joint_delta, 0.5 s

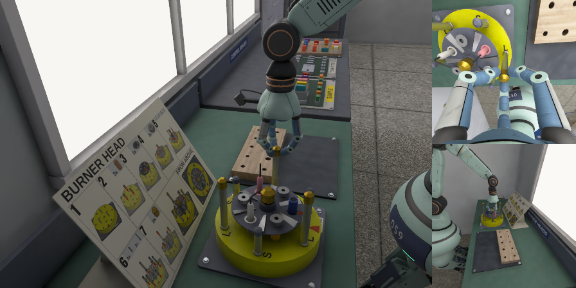R joints 19 5 119 6 49 124, 362 -114 1035, 2 4 -100, -84 -54 -3, 16, tips 0 -16 145, 14 8 145, -14 9 146. Torso joints 282. Base. Camera 542 529 1448, -5 -86 -51, -99 9 -5

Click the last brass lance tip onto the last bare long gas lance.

R500502502500498500551t500474501i522512501m478512501 B500500500
